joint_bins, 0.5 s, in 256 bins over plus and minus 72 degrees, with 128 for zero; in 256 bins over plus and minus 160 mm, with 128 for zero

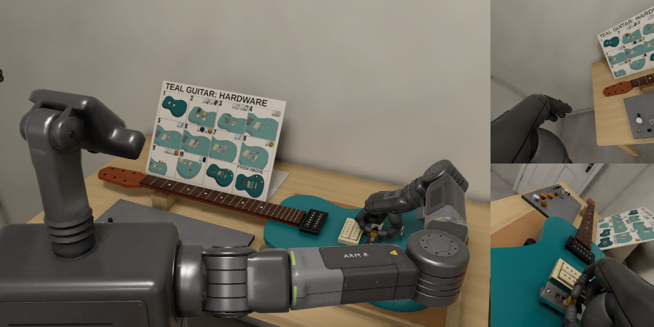R joints 59 87 -56 69 134 -82 -88, 399 -547 66, 8 11 -99, 44 89 13, 3, tips 18 34 106, 18 59 108, 7 45 63, -10 43 56, -22 42 51. L joints 137 51 -67 94 95 -116 46, 389 268 461, 1 -1 -100, -100 0 -1, 96, tips 15 12 123, 21 -106 124, 4 -106 125, -13 -107 122, -28 -104 102. Torso joints 229. Base. Camera -529 -263 817, 86 2 -51, 1 -100 -2

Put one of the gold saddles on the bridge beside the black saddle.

128 128 128 128 128 128 128 18 128 122 131 127 135 130 128 128 128 128 128 128 128 128 128 128 128 128 128 128 128 128 255 128 128 128 128 128 128 128 128 128 128 128 128 128 128 128 128 128 128 128
